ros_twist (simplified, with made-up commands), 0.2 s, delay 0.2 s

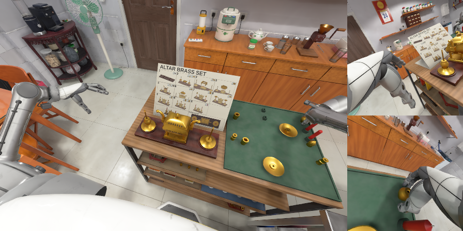R 809 -553 32, 2 -1 -100, 86 -50 2, 53, tips 13 16 134, 25 86 136, 7 85 135, -11 44 71. L 466 523 177, 25 -38 -89, -88 30 -38, 104, tips 9 10 133, 25 -112 135, 6 -113 135, -11 -113 131. Base. Camera 128 24 653, 60 19 -78, 30 -95 0

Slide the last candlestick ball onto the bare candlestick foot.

right_twist: {linear: {x: 0.000, y: 0.000, z: 0.000}, angular: {x: 0.00, y: 0.00, z: 0.00}}
right_gripper: {position: 0.041}
right_thumb: {thumb_x: 0.000, thumb_y: 0.005, thumb_z: 0.000}
right_index: {index_x: 0.000, index_y: -0.014, index_z: 0.000}
right_middle: {middle_x: 0.000, middle_y: -0.012, middle_z: 0.000}
right_ring: {ring_x: 0.000, ring_y: 0.000, ring_z: 0.000}
left_twist: {linear: {x: 0.000, y: 0.000, z: 0.000}, angular: {x: 0.00, y: 0.00, z: 0.00}}
left_gripper: {position: 0.104}
left_thumb: {thumb_x: 0.000, thumb_y: 0.000, thumb_z: 0.000}
left_index: {index_x: 0.000, index_y: 0.000, index_z: 0.000}
left_middle: {middle_x: 0.000, middle_y: 0.000, middle_z: 0.000}
left_ring: {ring_x: 0.000, ring_y: 0.000, ring_z: 0.000}
cmd_vel: {linear: {x: 0.000, y: 0.000}, angular: {z: 0.00}}
